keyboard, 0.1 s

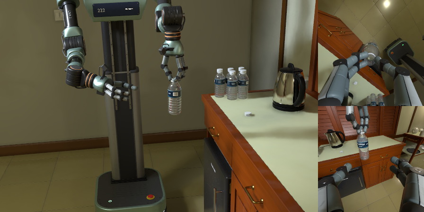R -132 437 1438, 94 26 -22, -23 0 -97, 90, tips 0 -55 145, 12 53 146, -12 53 146. L 42 385 1436, 0 100 0, -78 0 62, 13, tips 0 15 145, 12 -14 146, -12 -15 146. Camera 642, -1 33 94, 100 4 0

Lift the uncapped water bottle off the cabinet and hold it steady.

L> a23 s3 x13
